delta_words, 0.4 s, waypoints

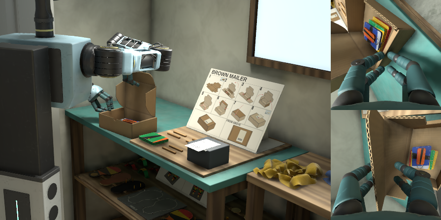R -118 481 2120, 39 83 41, -57 56 -60, 38, tips 18 -28 131, 19 26 131, -19 26 131, -19 -28 131. L -262 639 2163, 68 71 -17, -69 71 17, 5, tips 19 11 131, 19 -10 131, -19 -10 131, -19 10 131. Base. Camera 1561, 0 28 96, 100 -2 0

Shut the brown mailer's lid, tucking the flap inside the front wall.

R right 5 down 11 away 7 tipnear 9 tipleft 8 open 15t500493500i500509500m500509500r500494500 L down 11 away 2 tipaway 1 tipleft 1 close 5t500497499i500524488m500499500r500500500 B500500500
